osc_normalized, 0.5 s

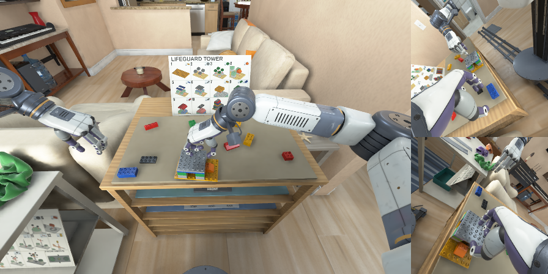R 459 17 113, 1 0 -100, 8 100 1, 28, tips 18 19 119, 17 79 123, 5 45 95, -10 40 66, -21 39 59. L 438 353 164, 0 0 -100, 0 100 0, 43, tips 15 -18 124, 24 -76 126, 7 -76 125, -10 -40 66, -21 -40 59. Base. Head 0 45. Camera 131 0 521, 71 0 -71, 0 -100 0

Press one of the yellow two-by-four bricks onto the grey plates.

[0.000, 0.000, 0.000, 0.000, 0.000, 0.000, -0.99, -0.016, -0.090, -0.006, 0.036, 0.074, -0.009, 0.011, 0.232, 0.064, 0.000, 0.000, 0.000, 0.000, 0.000, 0.000, 0.000, 0.000, 0.000, 0.000, 0.000, 0.000, 0.11, 0.000, 0.000, 0.000, 0.000, 0.000, 0.000, 0.000, 0.000, 0.000, 0.000, 0.000, 0.000, 0.000, 0.000, 0.000, 0.000, 0.000, 0.000, 0.000, 0.000]
